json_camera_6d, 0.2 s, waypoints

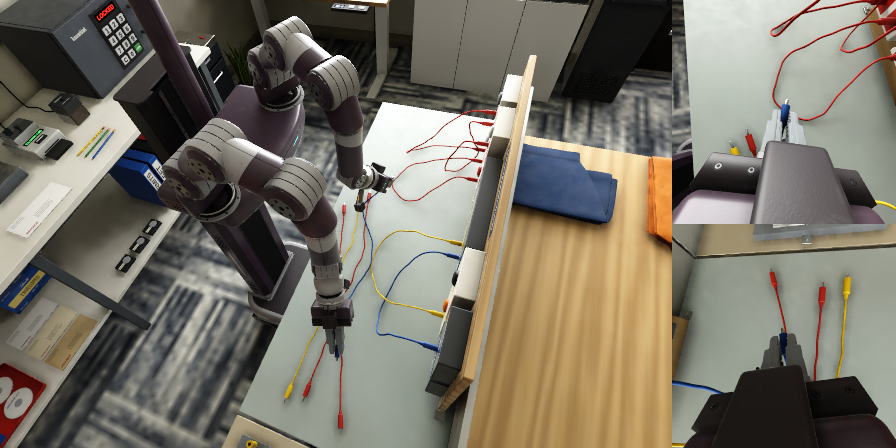R 2 306 949, 10 95 28, -97 4 22, 11. L 159 -134 1199, 53 -1 85, 75 47 -46, 11. Base. Camera 1031, -12 -54 -84
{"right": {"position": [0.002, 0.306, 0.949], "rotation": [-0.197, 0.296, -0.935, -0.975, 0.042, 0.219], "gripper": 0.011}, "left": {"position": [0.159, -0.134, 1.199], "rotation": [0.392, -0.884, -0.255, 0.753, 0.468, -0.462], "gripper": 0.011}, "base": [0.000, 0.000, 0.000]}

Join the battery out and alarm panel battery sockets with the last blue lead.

{"right": {"position": [0.013, 0.301, 0.939], "rotation": [-0.104, 0.307, -0.946, -0.964, 0.201, 0.172], "gripper": 0.000}, "left": {"position": [0.161, -0.112, 1.169], "rotation": [0.480, -0.823, -0.305, 0.634, 0.566, -0.527], "gripper": 0.000}, "base": [0.000, 0.000, 0.000]}
